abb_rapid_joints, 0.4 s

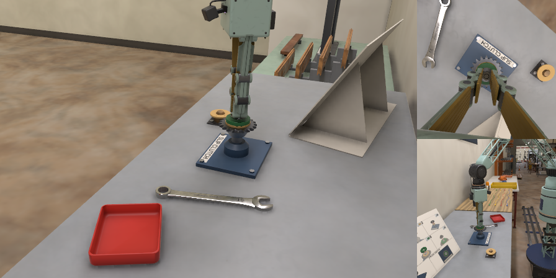R joints -46 54 80 0 46 -161, 676 659 131, 0 0 -100, -45 89 0, 18. Torso joints 229. Camera 874 -125 457, -29 84 -46, 94 33 2
MoveAbsJ [-45.6,54.0,79.8,0.2,46.1,-161.2], vmax, fine, tool0;
g_MoveTo 18.2;
Set_torso [229.3];

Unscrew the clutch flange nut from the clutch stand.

MoveAbsJ [-45.5,54.0,79.8,0.2,46.2,-160.1], vmax, fine, tool0;
g_MoveTo 29.5;
